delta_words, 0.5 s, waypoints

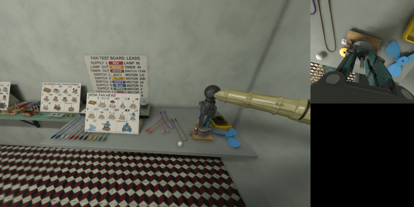R 338 451 575, 1 100 0, 100 -1 -6, 28. Base. Camera 560, 0 46 89, 100 0 0

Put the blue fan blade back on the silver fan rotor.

R left 1 up 28 tipaway 0 B500500500
